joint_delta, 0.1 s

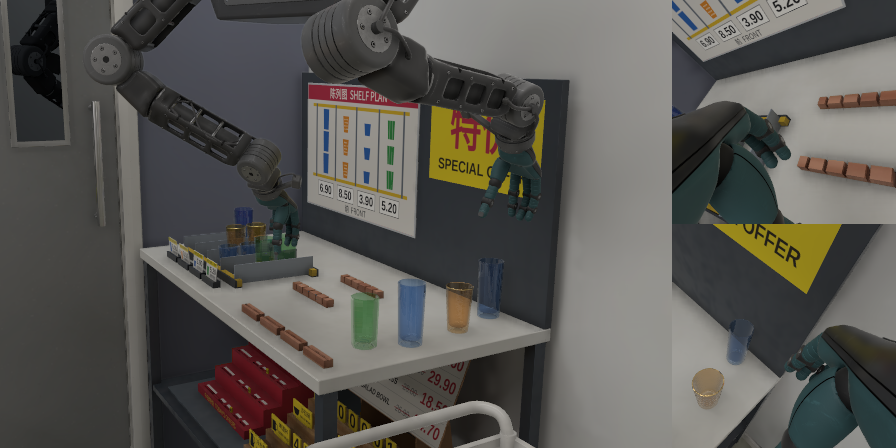R joints -58 2 17 138 32 -54 -11, 194 -284 269, -13 20 -97, 99 -2 -14, 96, tips 15 -12 123, 21 106 124, 4 106 125, -13 107 122. L joints -39 37 -39 113 -46 -59 99, 162 221 132, 0 0 -100, -92 -39 0, 66, tips 15 -6 125, 24 -87 126, 6 -87 125, -10 -40 66. Torso joints 726. Base. Camera -1003 -910 519, 75 63 -20, 65 -76 1

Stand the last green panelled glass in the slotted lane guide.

R500500500500501500500500 L505436451482440480474499t500500499i500500500m500501500r500500499 B500500500
